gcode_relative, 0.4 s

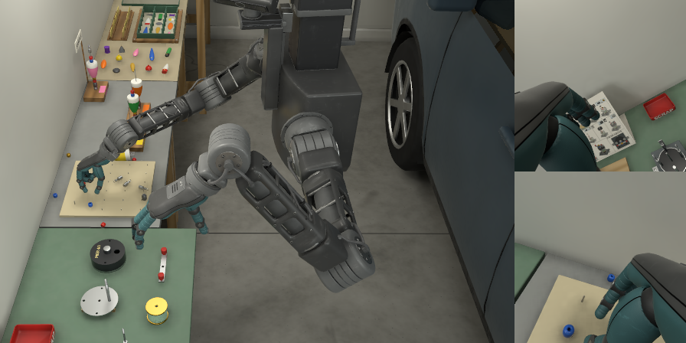R 632 -164 56, 7 23 -97, 96 -29 0, 11, tips 15 28 124, 15 65 125, 6 43 75, -10 40 66. L 382 529 552, 0 0 -100, -100 0 0, 96, tips 15 12 123, 21 -106 124, 4 -106 125, -13 -107 122. Base. Camera 375 1339 1389, -14 -75 -65, -99 15 4

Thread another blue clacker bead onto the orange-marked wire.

T1 G91 G1 X5.7 Y21.9 Z-17.9 A0.0 B0.0 C0.0 S11.1
